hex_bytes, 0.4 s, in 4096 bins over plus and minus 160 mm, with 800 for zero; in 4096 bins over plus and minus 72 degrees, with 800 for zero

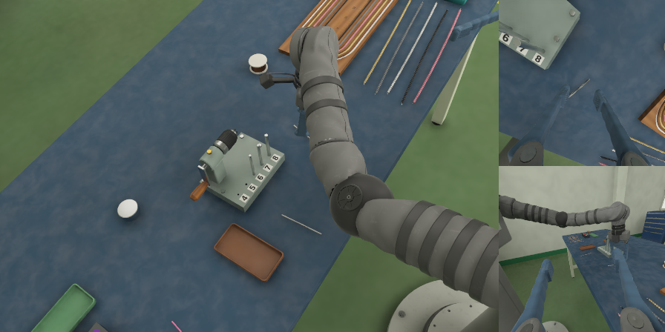R 388 687 677, -81 7 -58, -58 -9 81, 124. L 25 860 681, -10 99 10, 16 -9 98, 52. Camera 918, -10 83 54, 99 12 0

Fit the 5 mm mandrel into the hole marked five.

8008008008008008000008E088490079B92FAE5FFF
